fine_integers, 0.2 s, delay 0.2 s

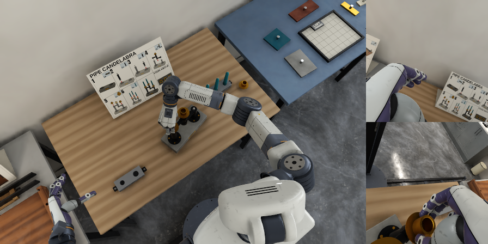R 537 -75 232, 0 0 -100, -67 74 0, 25, tips 14 26 124, 24 66 125, 6 66 125, -10 40 65, -22 39 59. L 460 343 531, 39 -76 -52, -89 -45 0, 96, tips 15 12 123, 21 -106 124, 4 -106 125, -13 -107 122, -28 -104 102. Base. Camera 147 131 1435, 29 -20 -93, -60 -80 -2
53745,-7538,23182,-11218,29334,-56,2475,1401,2623,12413,2377,6605,12535,636,6591,12463,-966,4028,6496,-2151,3932,5881,45961,34280,53059,20207,-12373,11284,9600,1502,1199,12308,2111,-10566,12423,397,-10620,12530,-1256,-10691,12154,-2815,-10437,10222,0,0,0

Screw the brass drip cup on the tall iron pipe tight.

53603,-7642,23238,3026,31298,-115,757,1801,4934,11775,2176,5370,12198,582,5661,12124,-963,4025,6068,-1994,3930,5471,45891,34216,53099,20212,-12381,11290,9600,1501,1196,12309,2112,-10563,12425,397,-10616,12531,-1257,-10692,12153,-2815,-10436,10223,3,14,0
